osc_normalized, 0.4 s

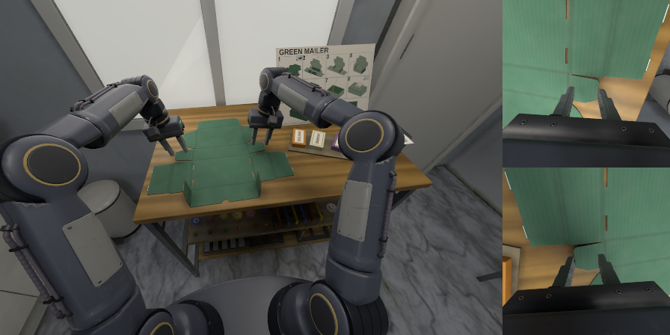R 578 -117 39, -1 16 -99, -3 99 16, 40. L 569 181 39, 0 -16 -99, -3 99 -16, 41. Base. Camera 52 -11 486, 66 -9 -74, -14 -99 0

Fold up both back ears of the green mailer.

[-0.002, 0.041, -0.116, 0.015, 0.005, -0.003, 0.27, -0.003, -0.049, -0.112, -0.012, 0.001, -0.003, 0.26, 0.000, 0.000, 0.000]
